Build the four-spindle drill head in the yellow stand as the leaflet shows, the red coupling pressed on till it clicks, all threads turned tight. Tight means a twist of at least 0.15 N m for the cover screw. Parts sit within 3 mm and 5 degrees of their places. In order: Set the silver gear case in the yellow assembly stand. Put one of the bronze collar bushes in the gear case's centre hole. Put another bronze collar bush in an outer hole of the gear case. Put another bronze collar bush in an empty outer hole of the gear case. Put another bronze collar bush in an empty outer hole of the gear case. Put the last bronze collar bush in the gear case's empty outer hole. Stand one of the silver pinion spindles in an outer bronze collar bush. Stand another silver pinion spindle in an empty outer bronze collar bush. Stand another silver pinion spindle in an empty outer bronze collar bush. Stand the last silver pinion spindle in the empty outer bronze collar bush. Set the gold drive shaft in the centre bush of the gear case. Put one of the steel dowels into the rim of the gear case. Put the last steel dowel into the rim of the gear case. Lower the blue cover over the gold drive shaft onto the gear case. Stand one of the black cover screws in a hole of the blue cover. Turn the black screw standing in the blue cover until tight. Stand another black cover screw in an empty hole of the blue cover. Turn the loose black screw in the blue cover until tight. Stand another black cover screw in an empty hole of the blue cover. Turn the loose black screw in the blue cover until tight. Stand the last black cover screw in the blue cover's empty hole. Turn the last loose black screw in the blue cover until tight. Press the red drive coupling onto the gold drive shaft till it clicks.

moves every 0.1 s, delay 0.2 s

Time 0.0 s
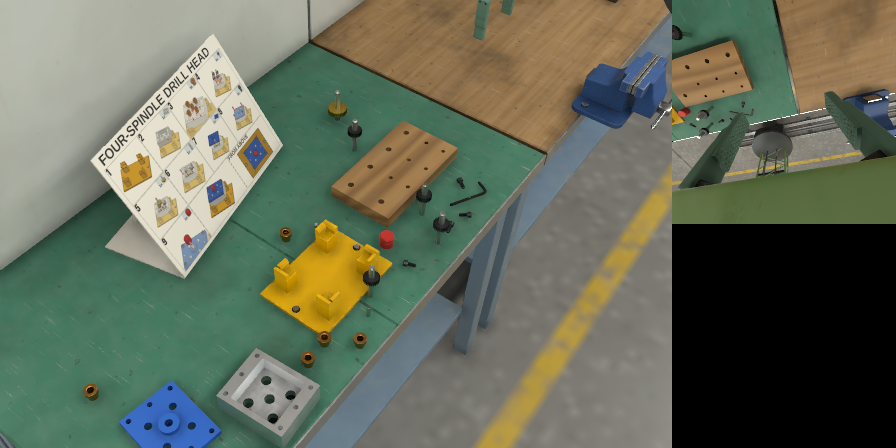C549 R581729589500600500561500579104e634641490

hold
R499500498
R498500495
R493500485
R486500472500499500500
R479499458500498500500
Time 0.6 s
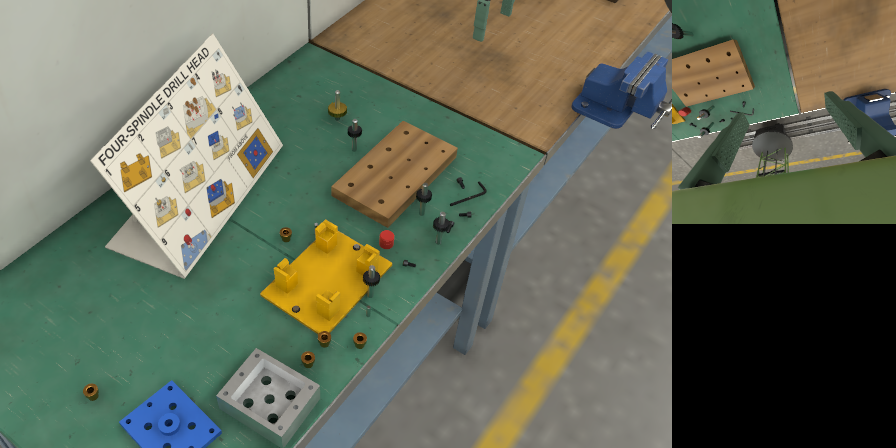C549 R580730586500600500561500579104e634639488

R475499449500498500500
R473499444500498500500
R472500442500498500500
R472500443499498500500
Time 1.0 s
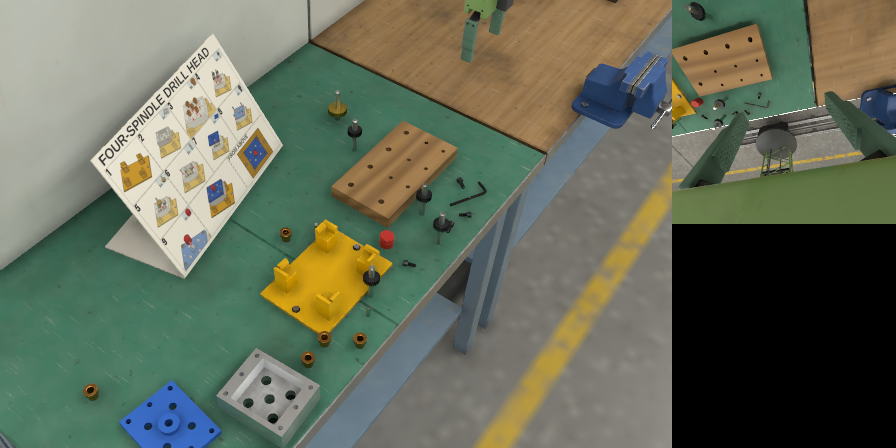C549 R570729565500600500559500581104e631630473

R472499443499498500500
R472500443500498500500
R472500442500498500500
R472499443499498500500
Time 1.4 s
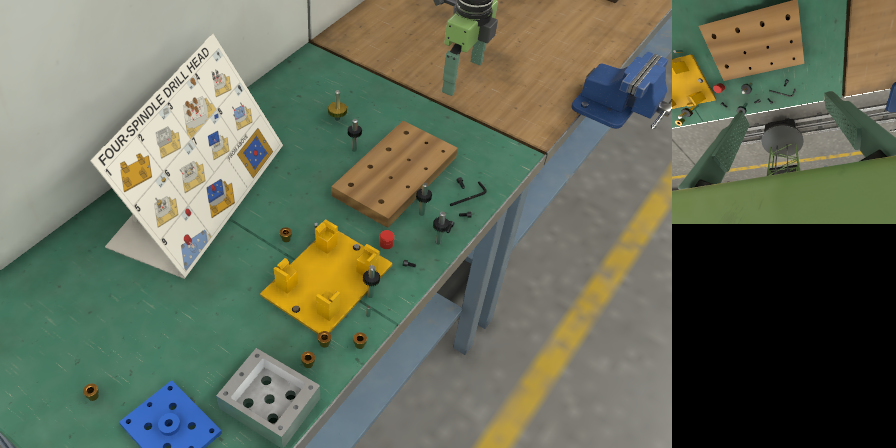C549 R558730539500600501556499583104e627623458

R472500443499498500500
R472500442500498500500
R472499442500497500500
R472500443
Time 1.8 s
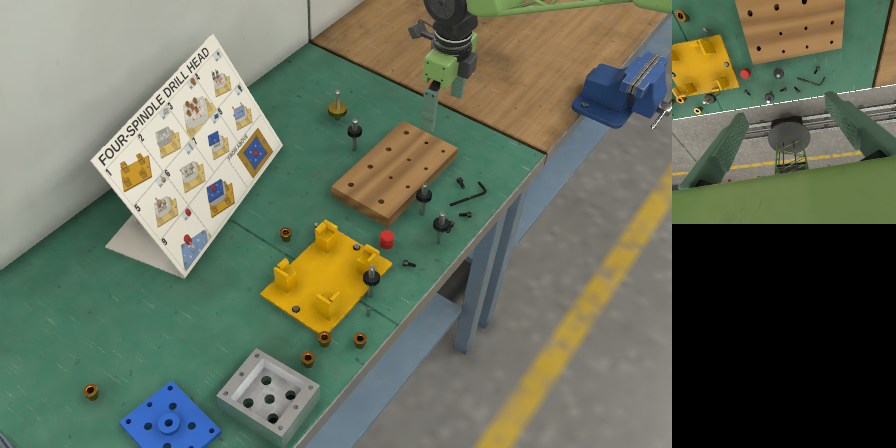C549 R545730513500600501554499584104e624618443

R473500443499498501500
R473502445499498501500
R475505449499498500500
R480513459
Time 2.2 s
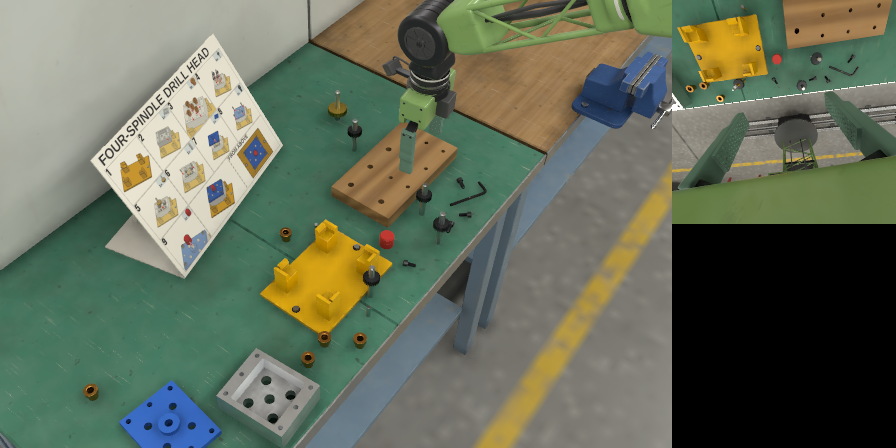C549 R534730488500600501551500586104e620615431

R487522472500499500500
R492523486
R497516494
R500508499
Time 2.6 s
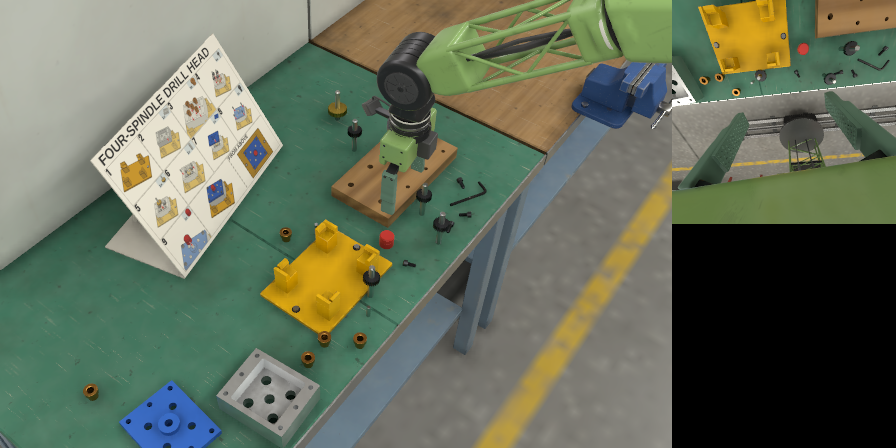C549 R527738475500600501549499587104e615616426

R500503500
hold
hold
hold
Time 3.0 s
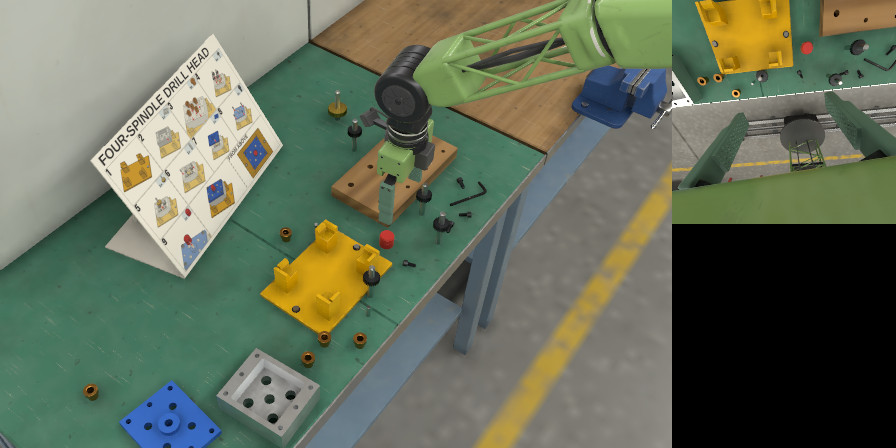C549 R527740474500600500549500587104e614617426

B500505502
B500515505
B500523508
B500523508
B500513504
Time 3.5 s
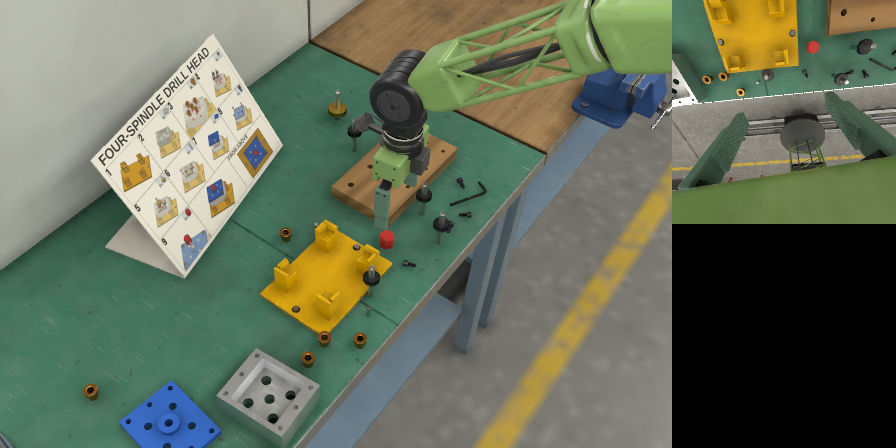C549 R524740469500600500549500587104e612617424

hold
hold
hold
hold
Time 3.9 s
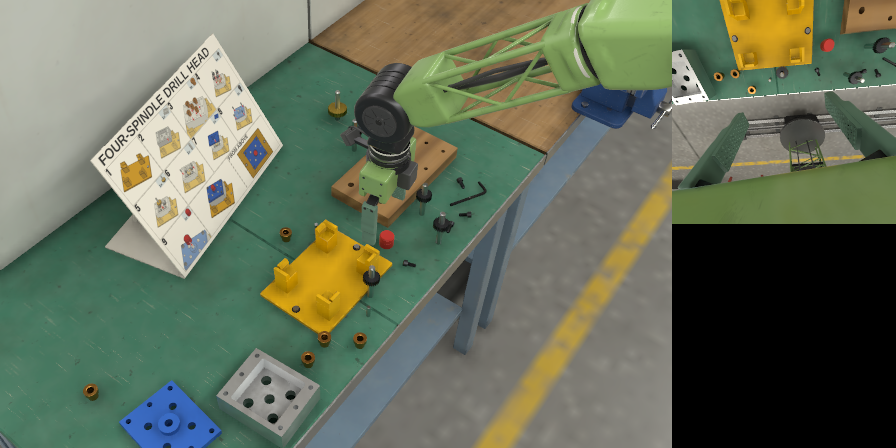C549 R520740464500600500548500588104e607617417

hold
R500500501500502500500
R501500501500505500460
R503500503500513500460
R504500506500522500460
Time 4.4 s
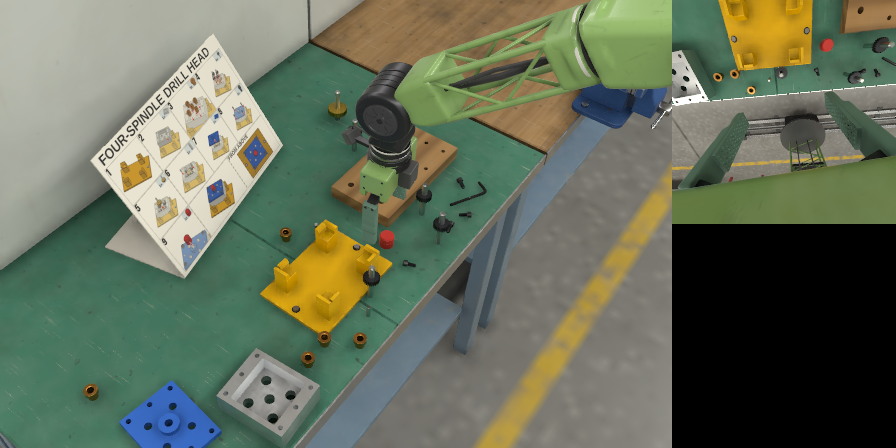C549 R520740464500600500550500587104e607617418

R505500508500530500460
R507500509500535500460
R508500510500537500460
R507500511500537500469
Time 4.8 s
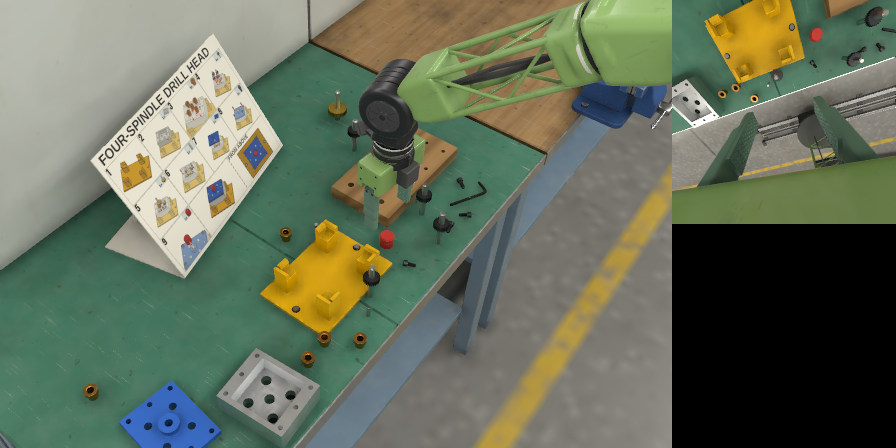C549 R522740466500600500578500563060e609616419

R507500510500538500500
R507500509500538500500
R507500510500538500500
R507501511500538500500
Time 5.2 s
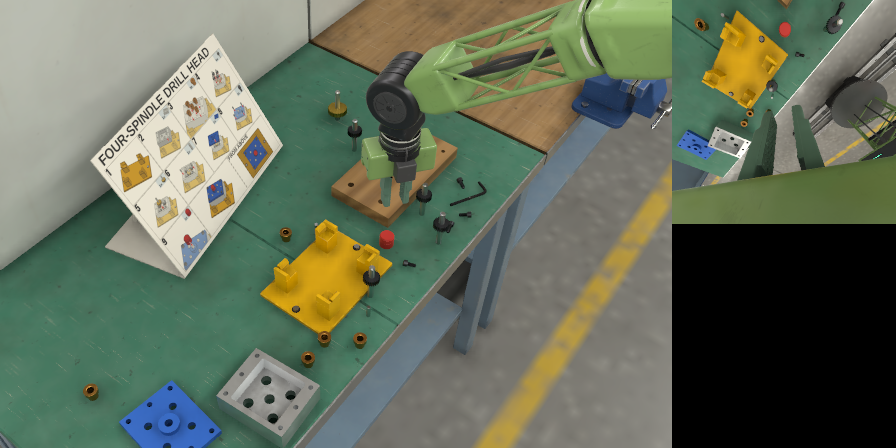C549 R525740471500600500600500509022e610616421

R508502510500538500500
R507505509500537500500
R507514510500537500500
R507526511500538500500
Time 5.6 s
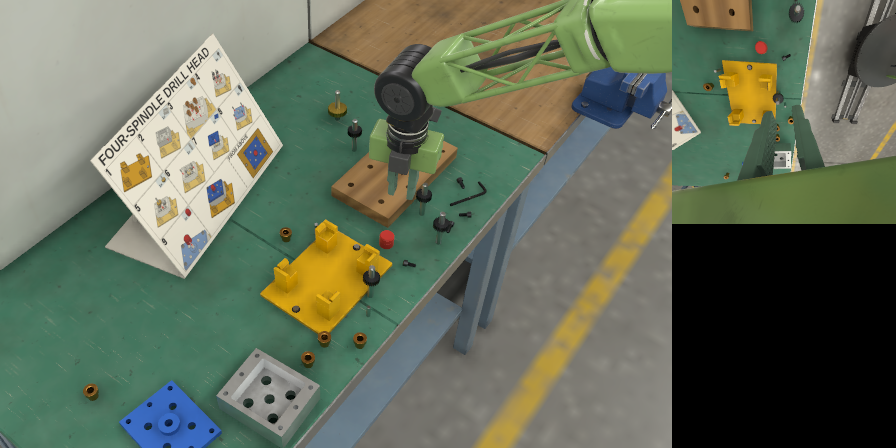C549 R528740475500600500588500453022e611616424

R507539510500538500500
R507548509501538500500
R507553510501537500500
R506554509500534500500
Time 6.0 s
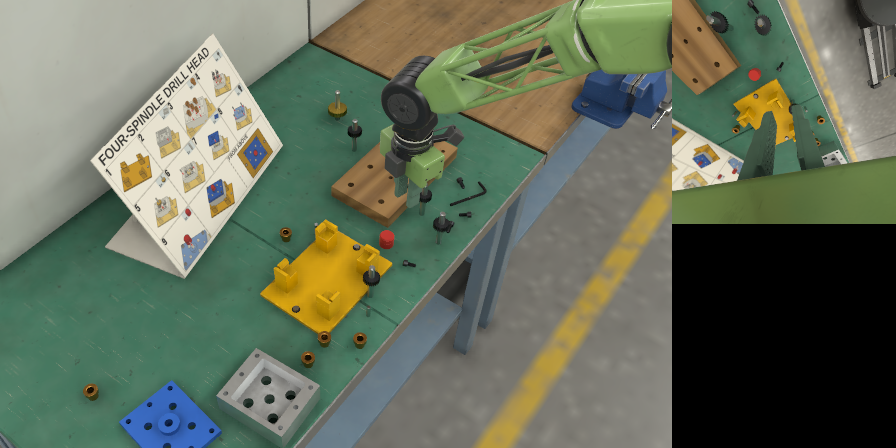C549 R531751479500600500554500416022e608619428

R505554507500527500500
R504552505500519500500
R502545502500510500500
R500536501
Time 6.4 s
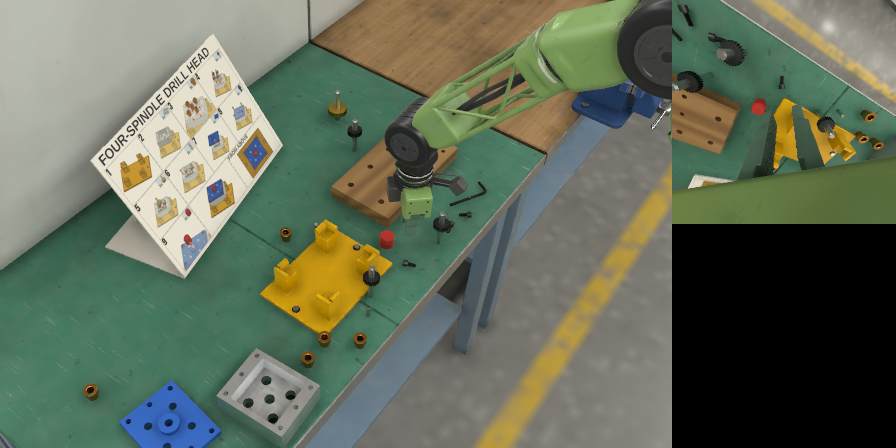C549 R534778484500600500503500400022e596631440

R500522500500501500500
R501511500
hold
hold
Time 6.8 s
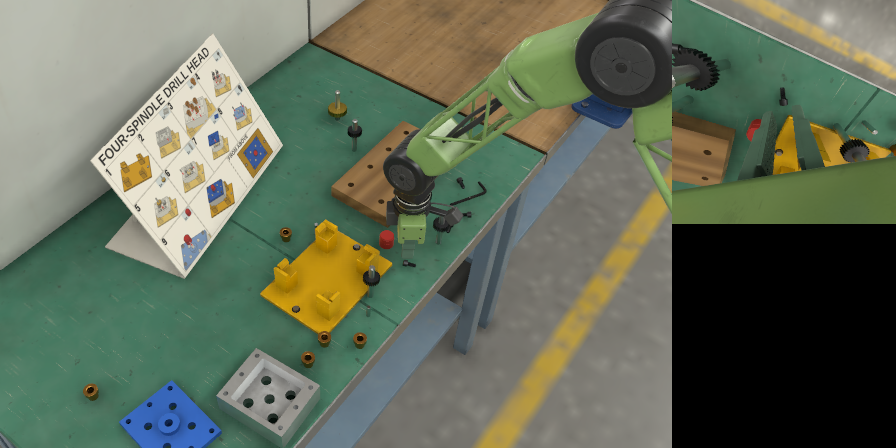C549 R534792484501600499497500400022e591637444

hold
R499500500
hold
R500500500
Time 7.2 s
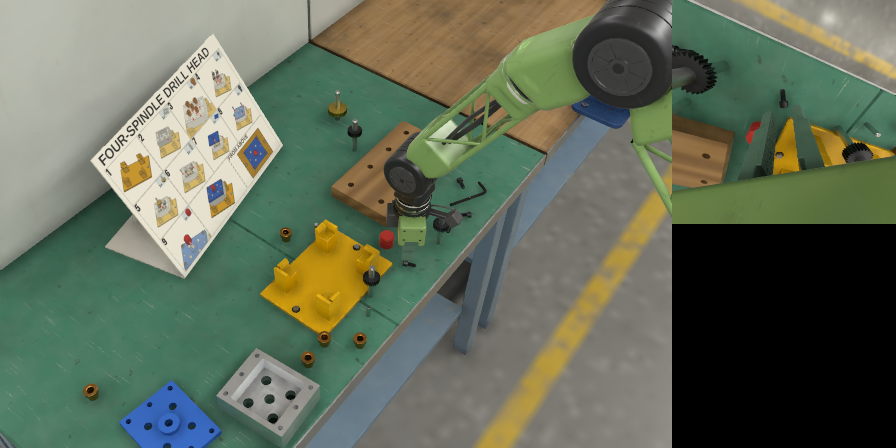C549 R534792484500600500497500400022e591637444

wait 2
R500502500500505500500
R500505500501510500500
R500510500501511500500
R499515500500509500500
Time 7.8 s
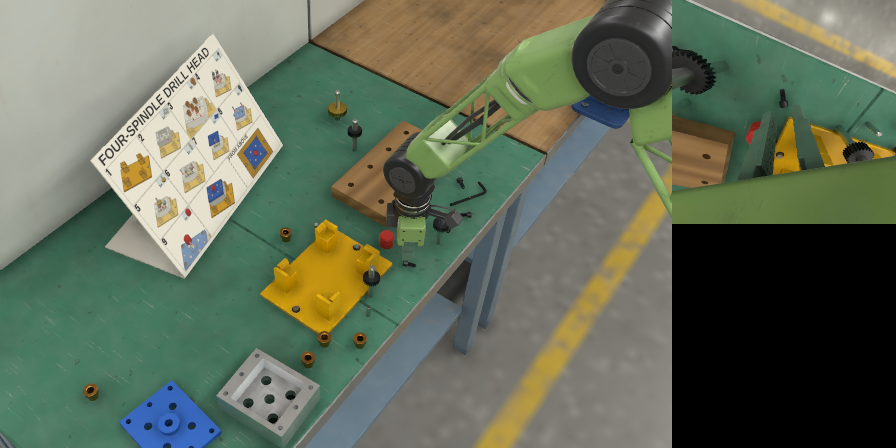C549 R534793484500600500491500400022e590637444

R499519501500505500500
R500518500
R500512500
R500506500
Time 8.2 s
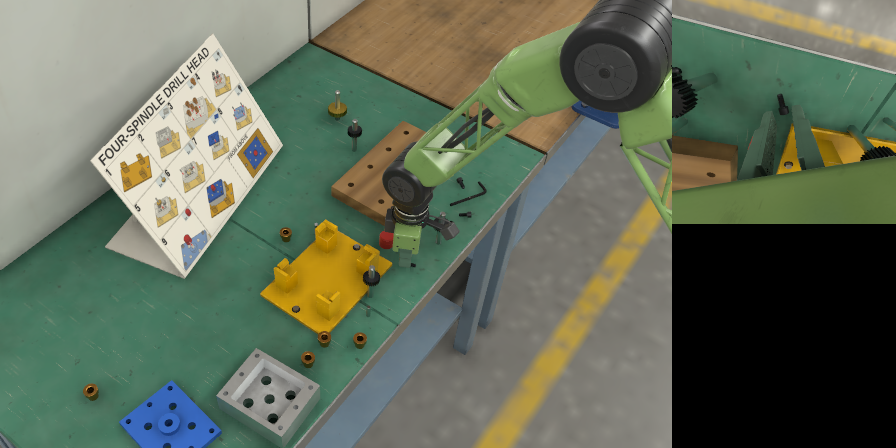C549 R534800484501600500481500402022e587642446

hold
hold
R500500500500500500486
hold
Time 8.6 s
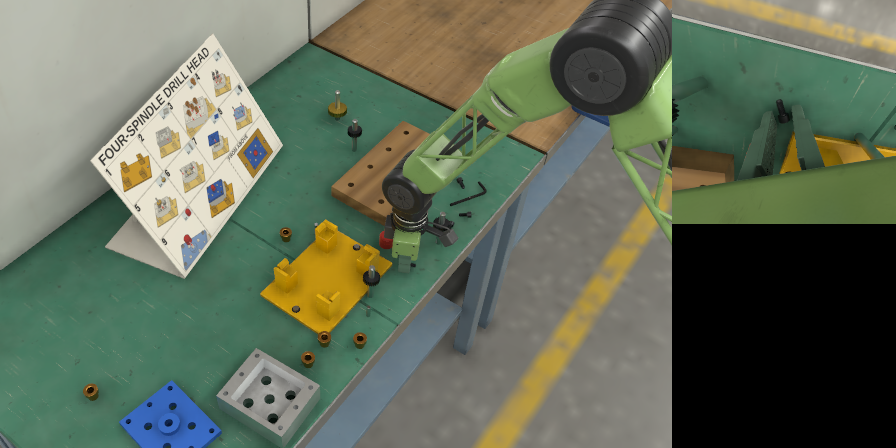C549 R534802484500600500481500402022e586642447

hold
hold
hold
hold
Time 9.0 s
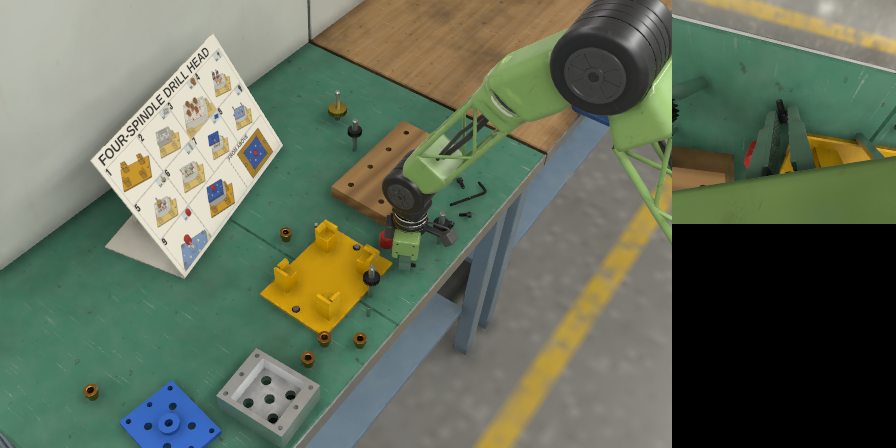C549 R534802484500600500481500402012e586642447

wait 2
R501495500500498500500
R501488500500495500500
R502484500500487500500
R503484500500478500500
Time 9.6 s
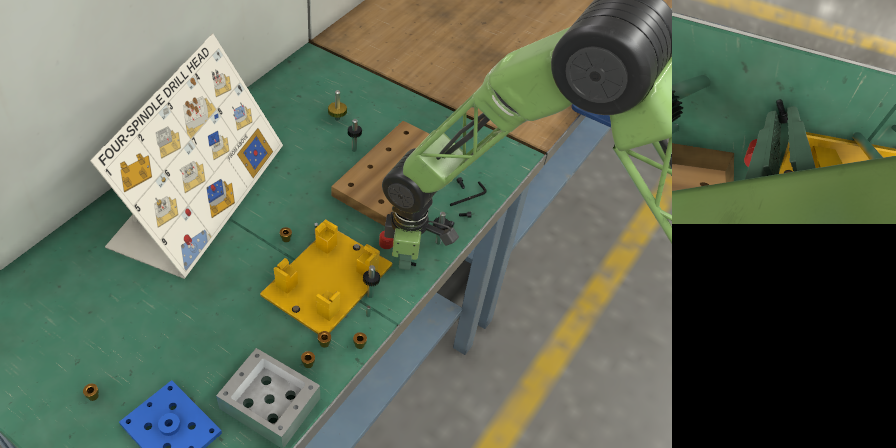C549 R534801484500600500483500401012e586642447

R505489500499470500500
R506496499499465500500
R505501500500463500500
R506500500500463500500
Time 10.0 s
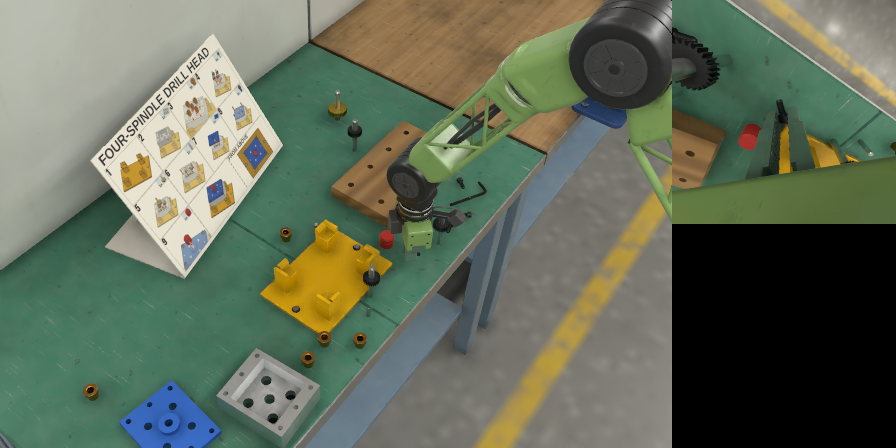C549 R536795484500600500527500404012e590638445

R506500500500462500500
R506500500500462500500
R505500500500464500500
R505501500500466500500
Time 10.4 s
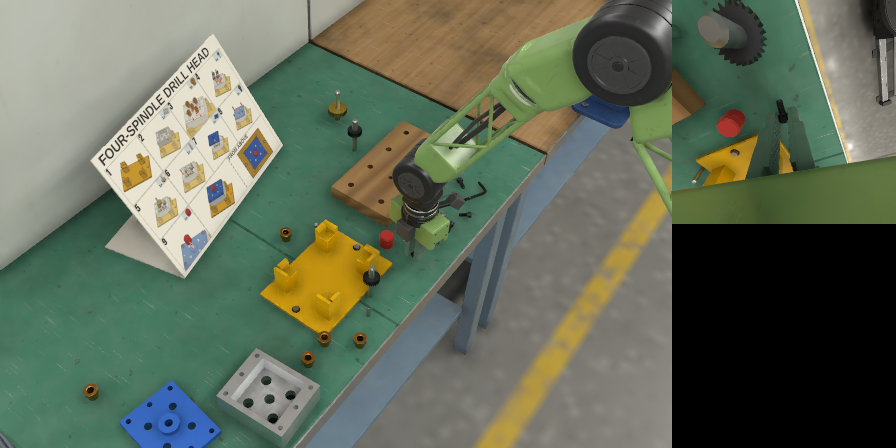C549 R539795484500600500576500435012e592637445

R504505500500473500500
R503509500500482500500
R502511500500490500500
R501510499
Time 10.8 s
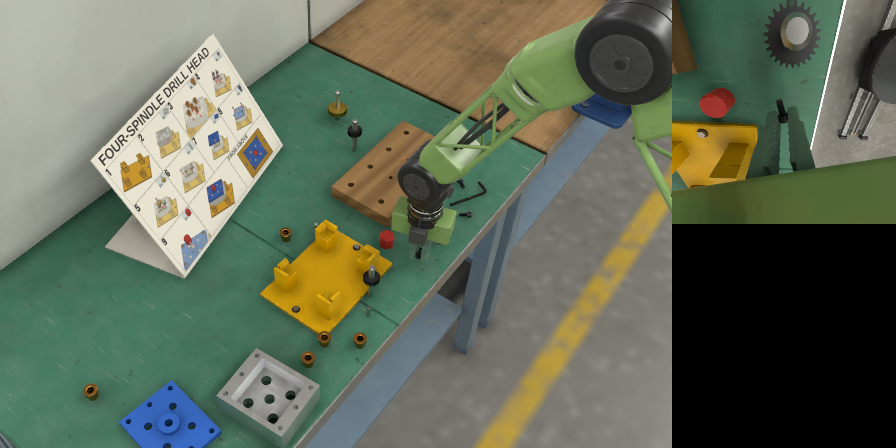C549 R540797484500600500595500470012e592638446

R500506499
hold
hold
hold
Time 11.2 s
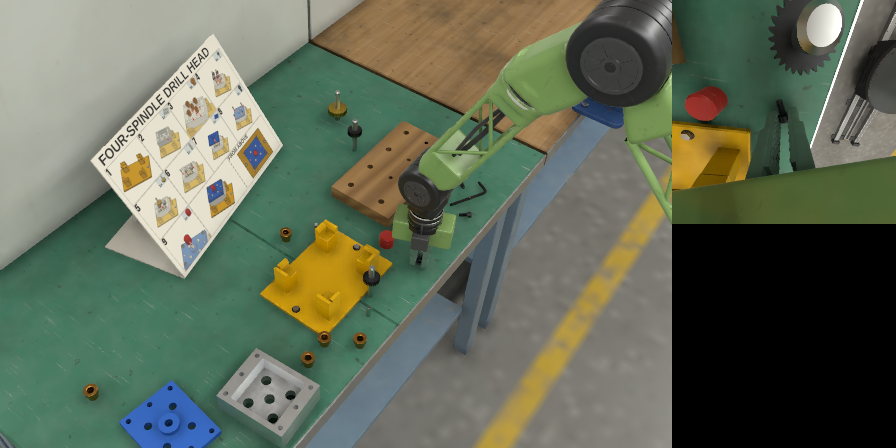C549 R541800484500600500596500473012e590639447

hold
R500501500
R500503501500499500500
R500503501
R499503500
R499503500
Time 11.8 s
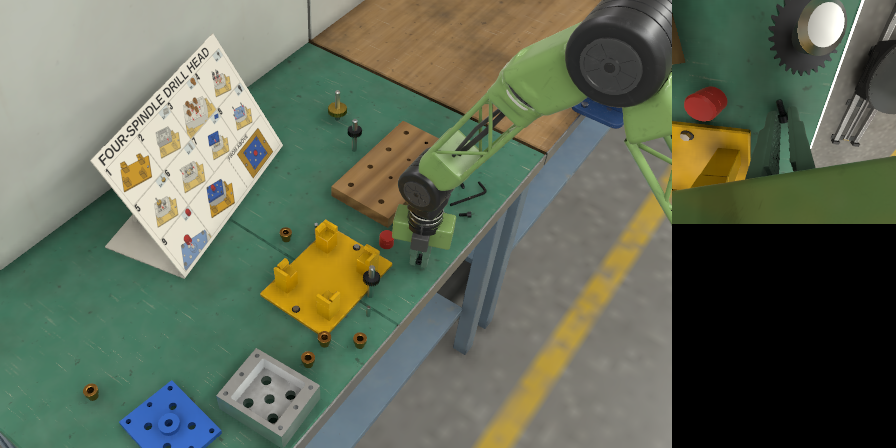C549 R541801484500600500597500474012e590639447

R500503500
hold
hold
R500500500500500500510
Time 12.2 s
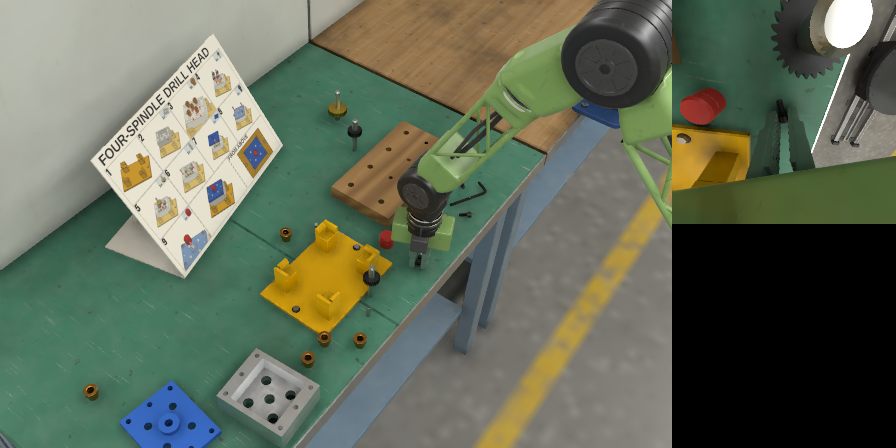C549 R540802484500600500597500474012e589640448

hold
hold
hold
hold
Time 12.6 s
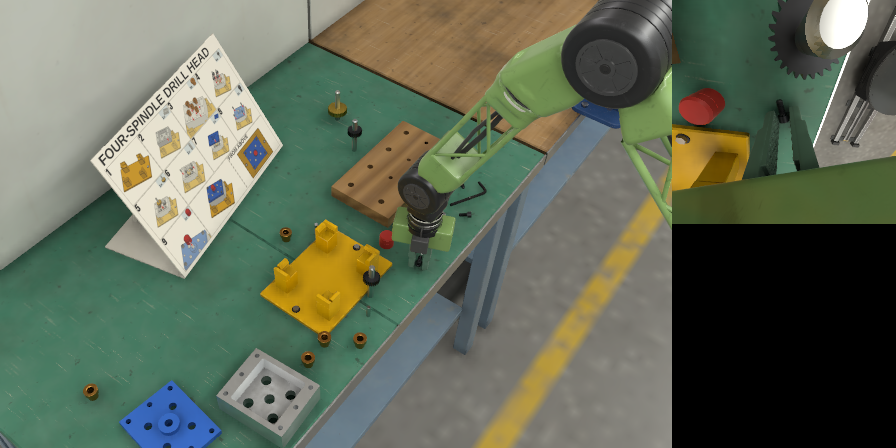C549 R540802484500600500597500474022e589640448

hold
R500497500
R501491499
R506480496
R511471491
R518470486
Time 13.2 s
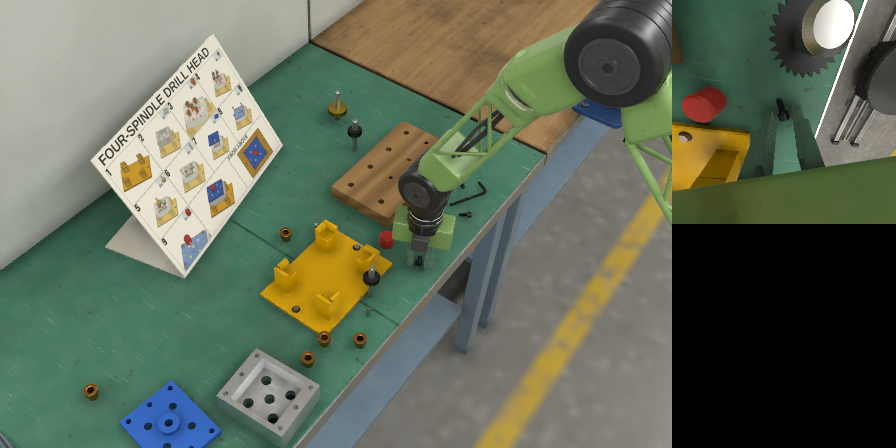C549 R541799484500600500597500474022e592637446

R522476484
R517486488
R509495492
R504501497
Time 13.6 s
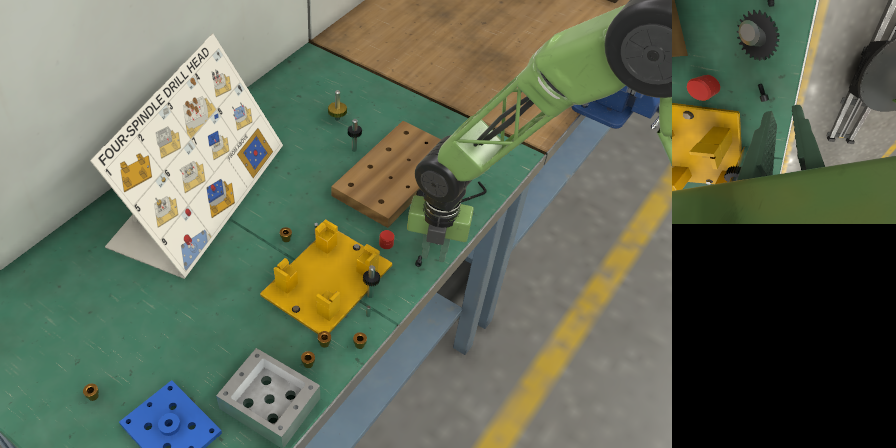C549 R549787478500600500597501474022e601628439

R502500499
R500500500
hold
B500501500
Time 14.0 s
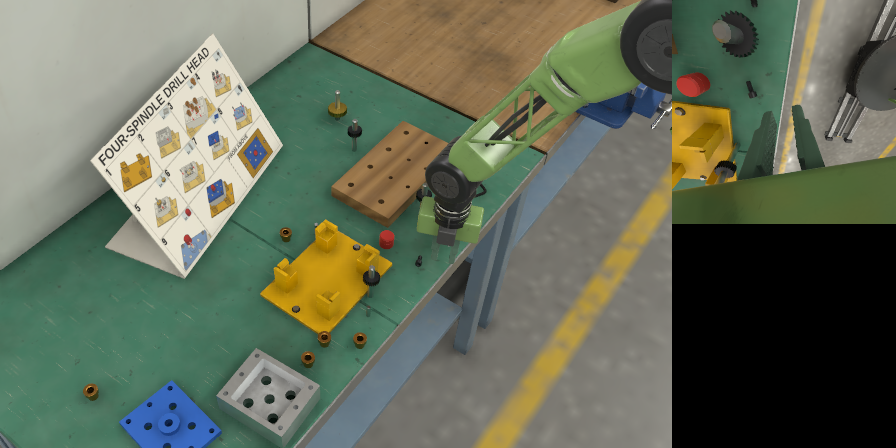C549 R550787476500600500597500474022e602627438

B501508504
B501522511
B501537518
B502546523
B502549524
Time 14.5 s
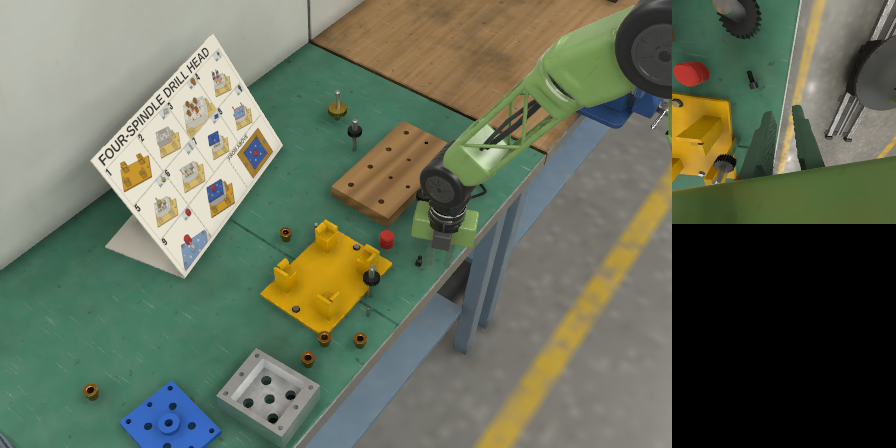C549 R546787471500600500597500475022e598627434

B503545522
B504535517
B502520510
hold
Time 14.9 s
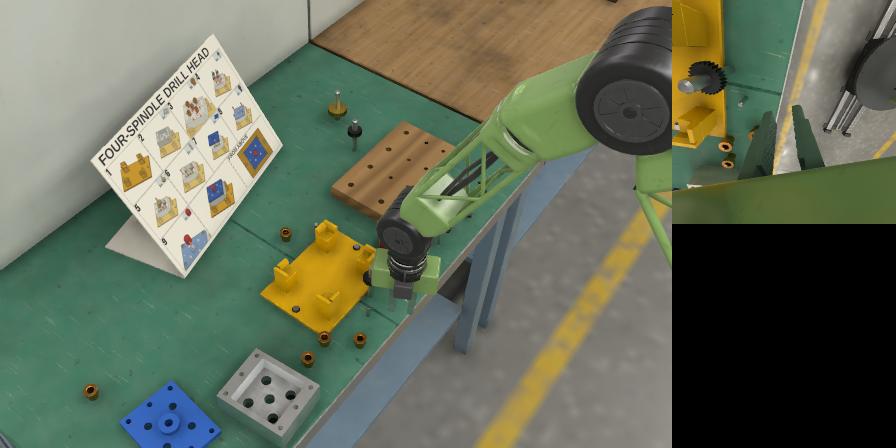C549 R526787444500600500598500482022e581627411

hold
hold
hold
hold
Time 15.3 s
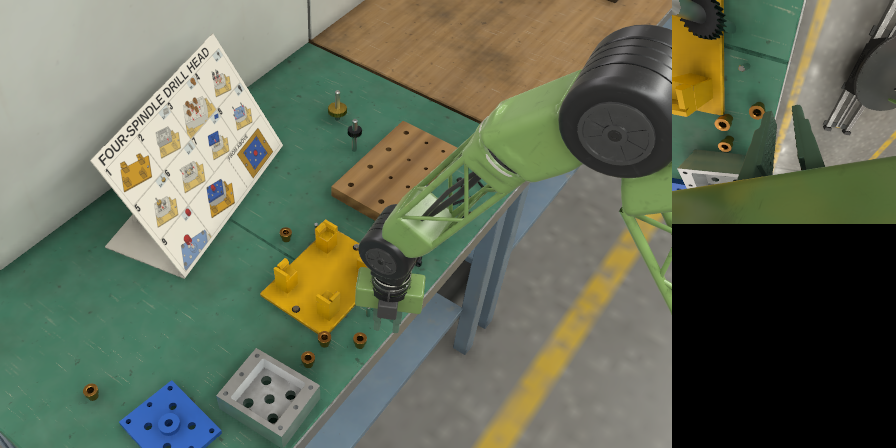C549 R522787438500600500599500484022e577627405

R498495499
R494490498500501500500
R483486495500503500500
R472485491500506500524
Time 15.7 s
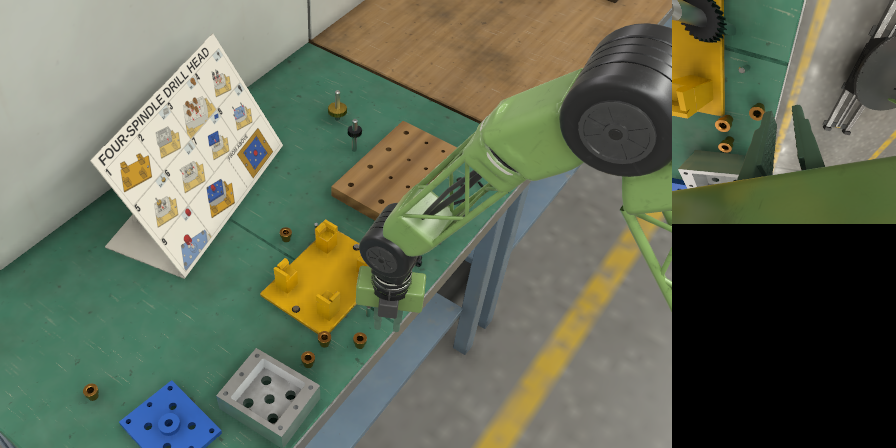C549 R521786437500600500599500484022e577626404

R460490487500508500500
R452496484500509500500
R447501483500510500500
R446500482500510500500
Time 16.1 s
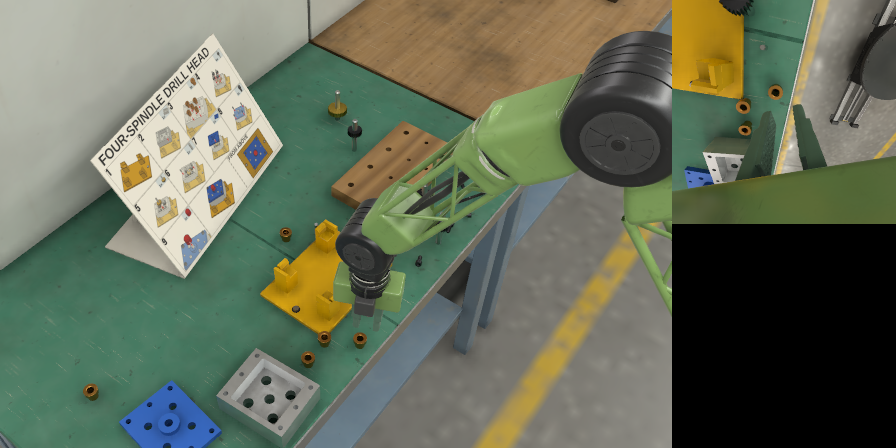C549 R507780433500600500597500474035e571629399

R445500482500510500500
R445501483500510501500
R447501483500510501500
R449500484500509501500
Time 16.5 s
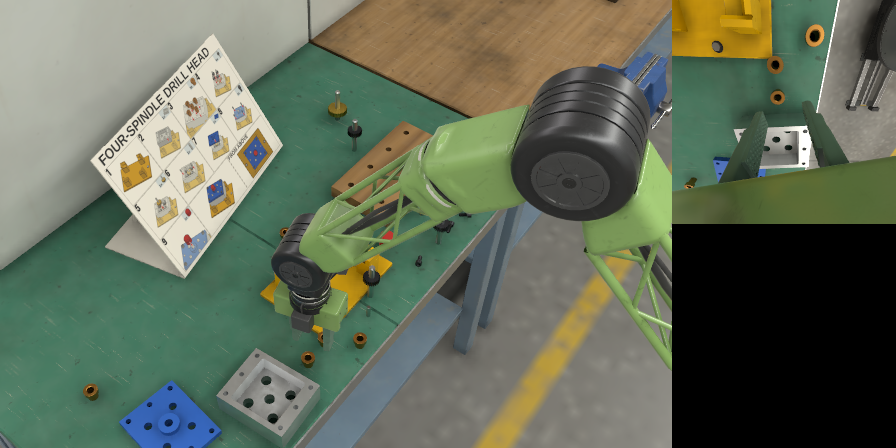C549 R486781425501600500592499461046e561635395

R457500486500508501500
R468500489500506501500
R480500493500504500500
R490500497
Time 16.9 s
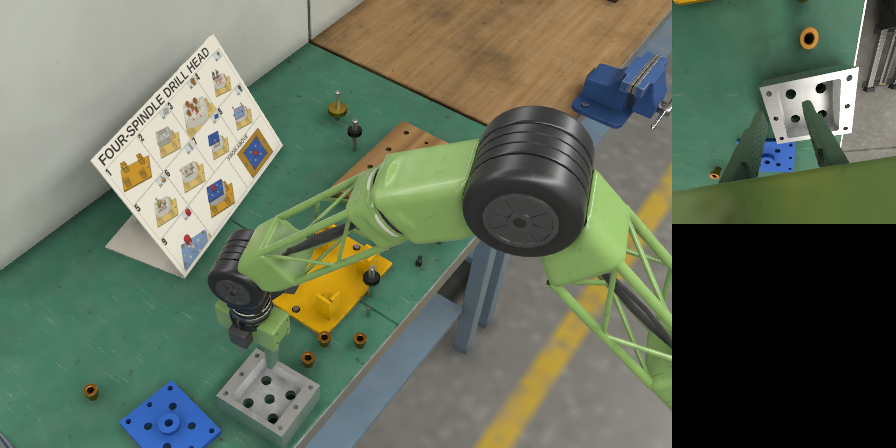C549 R463781417500600500585500448046e547645389

hold
hold
hold
hold
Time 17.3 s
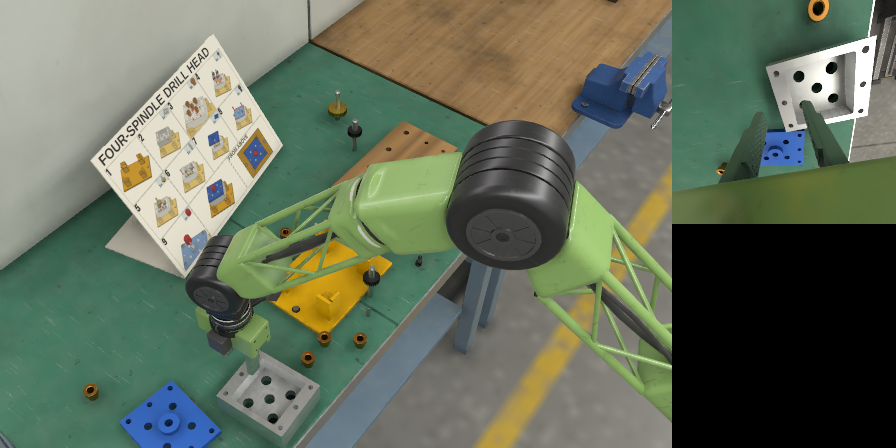C549 R459781416500600500584500446046e546647389

hold
hold
hold
R500500501
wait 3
R500502499
R499505499
R499512499
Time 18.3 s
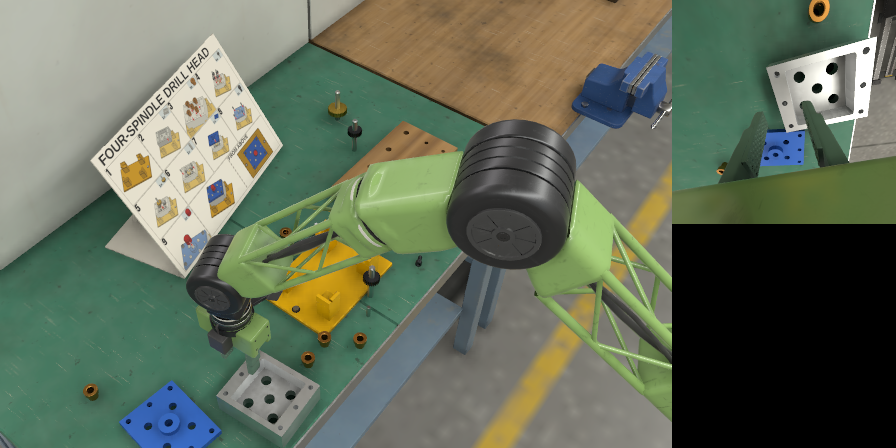C549 R459781416500600500584500446046e546647389

R500518500
R500522500
R500523500
R500523500
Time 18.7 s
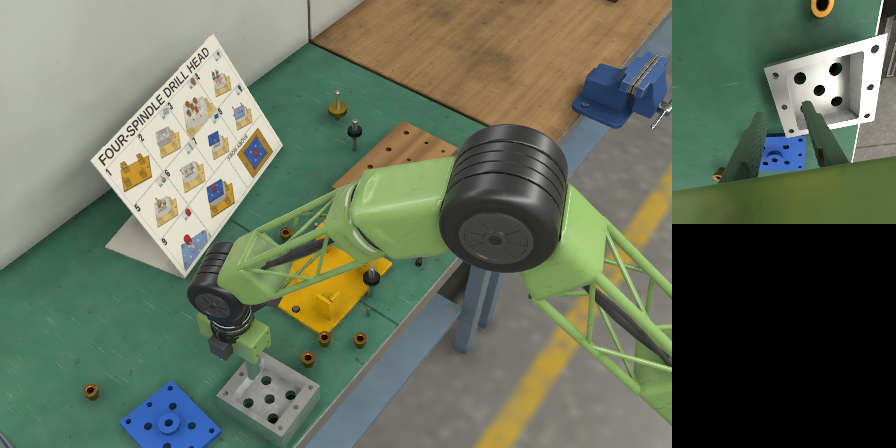C549 R459787416500600500584500446046e543650390

R500520500
R500513500
R500507500
hold
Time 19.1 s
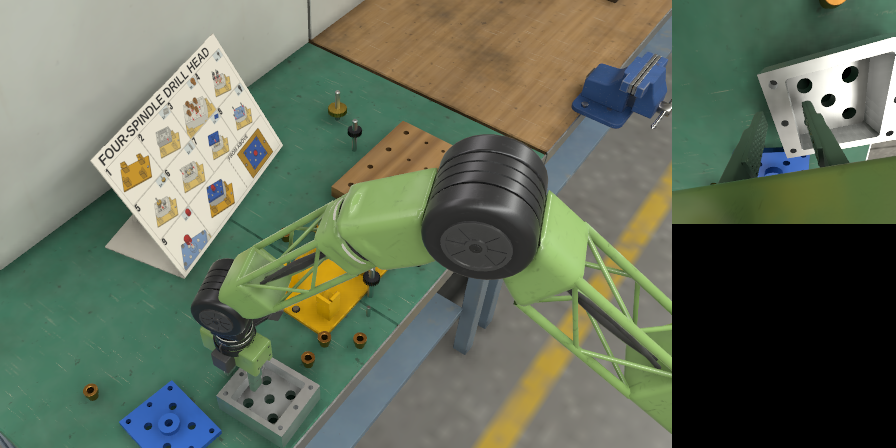C549 R459796416500600500584500446046e539654391

hold
R500500500500500500464
hold
hold
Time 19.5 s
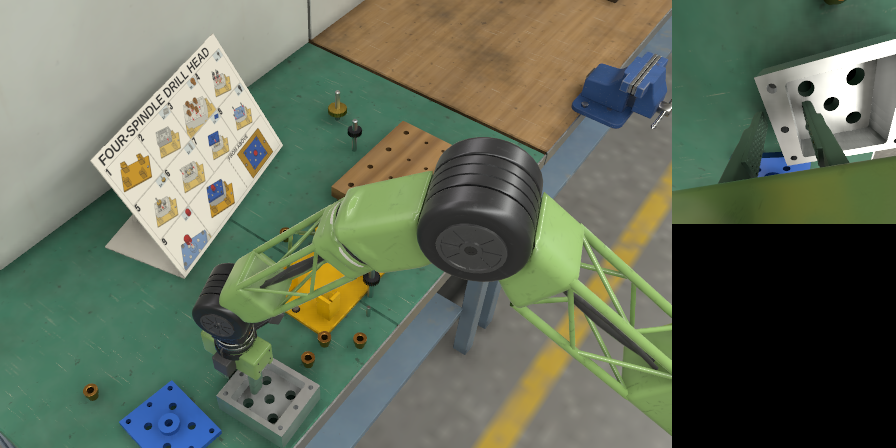C549 R459797416500600500584500446046e539655391

hold
hold
hold
hold
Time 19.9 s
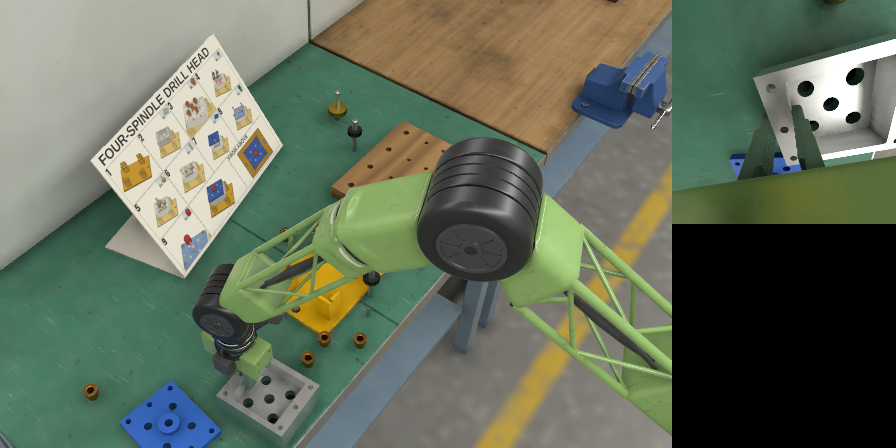C549 R459797416500600500584500446022e539655391

hold
R501496502500499500500
R503491505500496500500
R507477512499489500500
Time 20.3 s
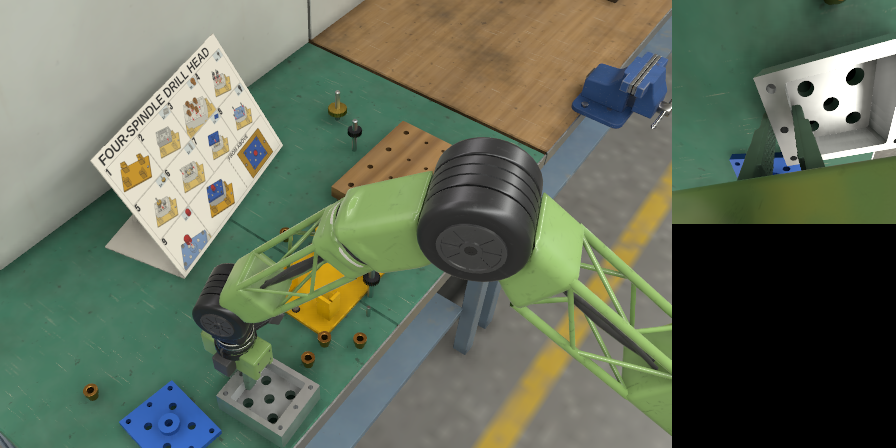C549 R459797416500600500584500446022e539655391

R512463519499482499500
R518449528499475499500
R521446533499470499500
R523451537499468498500
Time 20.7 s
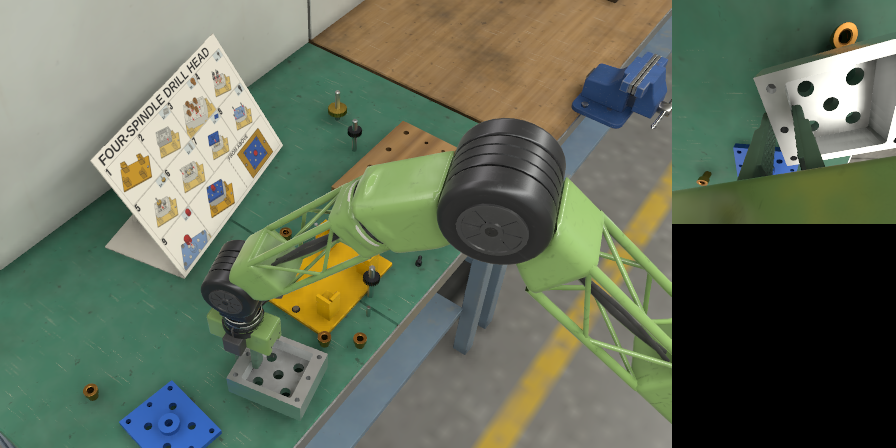C549 R463784425498600501596502471022e548646394

R523461537499467498500
R523474538500467498500
R524484538500467499500
R524493538500467498500
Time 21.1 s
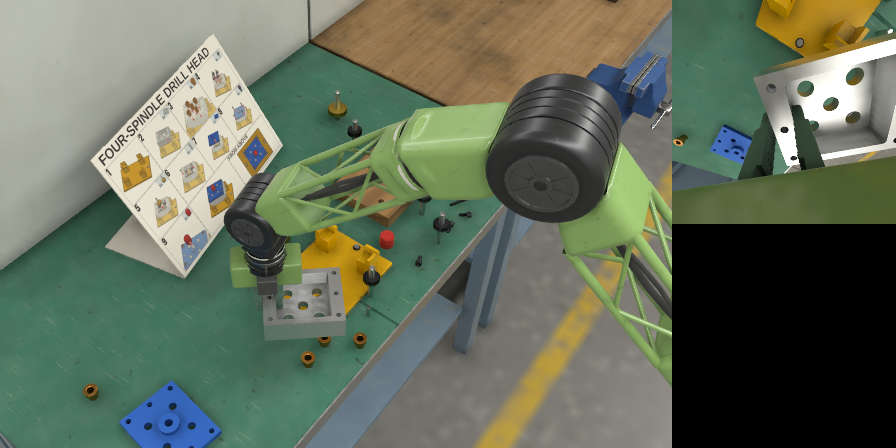C549 R473768441498600500597502522022e560638401

R524497537501468498500
R521503533501471498500
R518511529501475498500
R512518521501483498500
